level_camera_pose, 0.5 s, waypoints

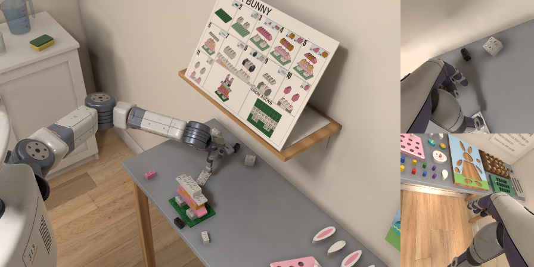R -28 917 373, 0 100 0, 100 0 6, 96, tips 15 -12 123, 21 106 124, 4 106 125, -13 107 122, -28 104 102. L 48 1097 1090, -1 100 0, -48 -1 -88, 40, tips 15 -9 124, 15 -84 126, 6 -44 74, -10 -40 65, -22 -39 59. Base. Camera 1944, 0 66 75, 100 0 0
R493729343500600500600500506096t500500500i500500500m500500500r500500500l500500500 L512774522499600500452499412040t500500500i500500500m500500500r500500500l500500500 B500500500

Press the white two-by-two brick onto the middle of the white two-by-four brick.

L542774534500600500473500404040t500501500m500500499r500501500
